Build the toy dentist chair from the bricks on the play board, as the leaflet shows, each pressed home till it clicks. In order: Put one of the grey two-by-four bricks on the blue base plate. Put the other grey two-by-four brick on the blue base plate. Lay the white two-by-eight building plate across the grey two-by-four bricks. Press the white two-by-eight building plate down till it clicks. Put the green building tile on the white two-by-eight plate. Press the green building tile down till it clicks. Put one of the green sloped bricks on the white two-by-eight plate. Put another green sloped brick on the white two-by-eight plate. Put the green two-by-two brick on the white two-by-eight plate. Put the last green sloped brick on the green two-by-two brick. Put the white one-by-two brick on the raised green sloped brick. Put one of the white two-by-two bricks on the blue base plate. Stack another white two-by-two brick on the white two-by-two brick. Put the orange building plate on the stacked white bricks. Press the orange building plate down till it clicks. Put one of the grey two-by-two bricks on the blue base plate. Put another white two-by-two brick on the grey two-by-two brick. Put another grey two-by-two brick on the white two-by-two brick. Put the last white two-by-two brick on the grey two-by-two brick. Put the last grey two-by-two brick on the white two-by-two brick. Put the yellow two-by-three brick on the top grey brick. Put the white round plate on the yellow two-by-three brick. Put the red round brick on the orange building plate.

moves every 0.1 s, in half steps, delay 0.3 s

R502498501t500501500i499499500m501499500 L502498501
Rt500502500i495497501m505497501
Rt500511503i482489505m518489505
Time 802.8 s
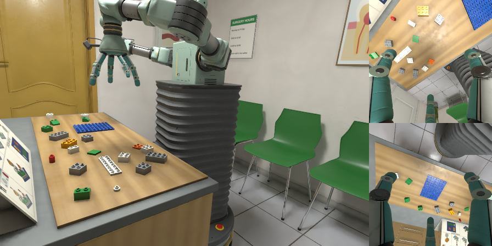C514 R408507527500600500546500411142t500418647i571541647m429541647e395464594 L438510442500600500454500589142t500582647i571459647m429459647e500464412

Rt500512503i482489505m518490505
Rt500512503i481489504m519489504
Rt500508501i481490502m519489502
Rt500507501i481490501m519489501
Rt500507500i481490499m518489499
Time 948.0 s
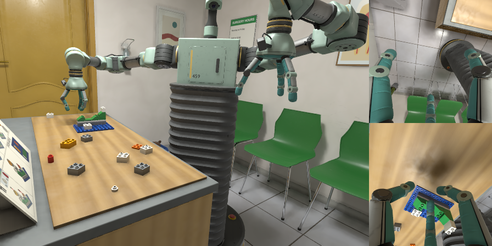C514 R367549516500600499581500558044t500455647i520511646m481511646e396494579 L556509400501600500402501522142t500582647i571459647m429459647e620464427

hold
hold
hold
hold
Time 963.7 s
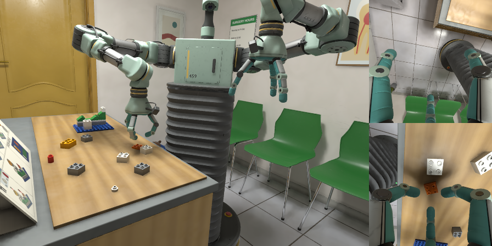C514 R460561442500600501406500465046t500469633i527516633m474516633e403474473 L554510403500600500402500522142t500582647i571459647m429459647e617464432

R500498500
hold
hold
R500498503
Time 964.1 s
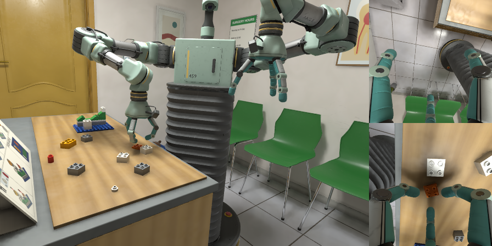C514 R459563442500600500406500466047t500469633i527516633m473516633e403475472 L554510403500600500402500522142t500582647i571459647m429459647e617464432

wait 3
R497498503
hold
hold
R500498503
hold
hold
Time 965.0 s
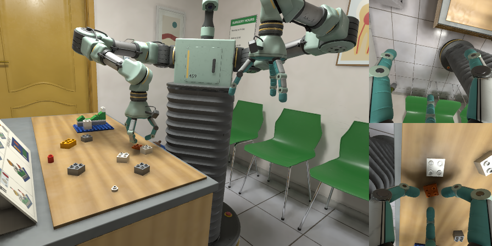C514 R459563442500600500406500466047t500469633i527516633m473516633e403476473 L554510403500600500402500522142t500582647i571459647m429459647e617464432

R500504503
R502512501
R502524501
R502530501
R500530503
R500524503
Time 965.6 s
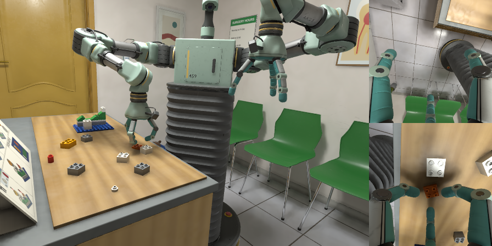C514 R459564442500600500406500466047t500469633i527516633m473516633e403476472 L554510403500600500402500522142t500582647i571459647m429459647e617464432

hold
R500504503
hold
hold
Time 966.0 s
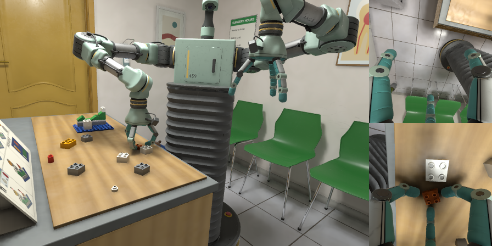C514 R459569442500600500406500466047t500469633i527516633m473516633e403480472 L554510403500600500402500522142t500582647i571459647m429459647e617464432

Rt500504500i496497500m504497500
hold
Ri496497500m504497500
Rt500506500i495497500m505498500
Ri495498500m505498500
Ri495498500m505498500
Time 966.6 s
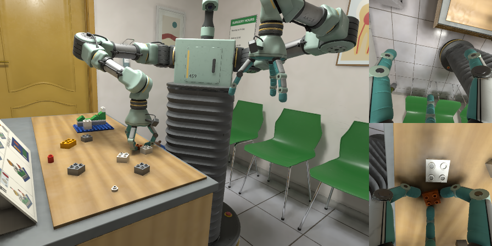C514 R459570442500600500406500466041t500471633i525514633m475514633e403480472 L554510403500600500402500522142t500582647i571459647m429459647e617464432

Rt500499499i499499499m501499499
Rt500501498i496497497m503498497
Rt500502498i495496496m505497497
Rm504497498
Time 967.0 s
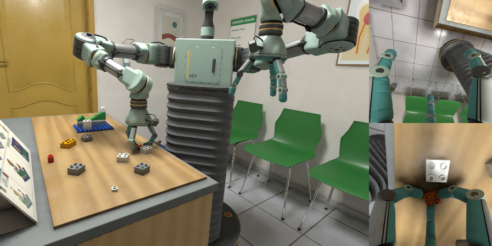C514 R459570442500600500406500466033t500475633i521513634m479512633e403480472 L554510403500600500402500522142t500582647i571459647m429459647e617464432

hold
hold
R500492503
R500484503
R502472501
